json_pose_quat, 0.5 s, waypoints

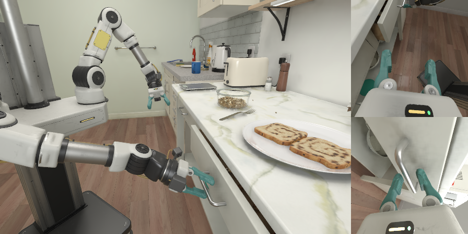R 668 106 44, 80 45 -40, 29 29 91, 28. L 299 355 151, 65 -56 -52, -71 -69 -14, 72. Camera 840 -263 392, -55 76 -35, 81 58 -1
{"right": {"position": [0.668, 0.106, 0.044], "rotation": [0.301, 0.381, 0.743, 0.460], "gripper": 0.028}, "left": {"position": [0.299, 0.355, 0.151], "rotation": [0.133, 0.791, -0.368, 0.471], "gripper": 0.072}}

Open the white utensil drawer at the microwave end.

{"right": {"rotation": [0.302, 0.381, 0.744, 0.459], "gripper": 0.000}, "left": {"rotation": [0.132, 0.790, -0.368, 0.471]}}
